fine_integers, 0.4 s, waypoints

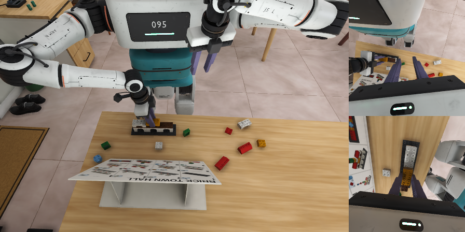R 286 -57 84, 1 15 -99, -100 7 1, 30. L 236 139 339, -20 -4 -98, -23 97 0, 41. Base. Camera 706 16 741, -56 4 -83, 6 100 1
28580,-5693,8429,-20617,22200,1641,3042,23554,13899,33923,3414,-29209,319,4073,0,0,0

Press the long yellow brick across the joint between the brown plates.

28598,-5877,7778,-20604,22205,1647,0,23579,13855,33948,3410,-29215,322,4073,0,1,4
